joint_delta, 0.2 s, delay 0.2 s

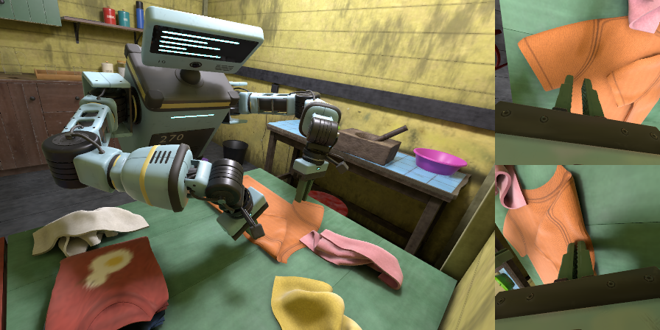R joints 118 28 -84 76 106 -68 43, 622 -65 800, 0 54 -84, 0 -84 -54, 3. L joints 136 27 -102 80 105 -81 50, 605 137 833, 0 -11 -99, -1 -99 11, 16. Torso joints 272. Base. Camera 945 -435 1203, -66 63 -41, 65 75 12

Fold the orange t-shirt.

R498499498498498500499504 L521501490502488459501503
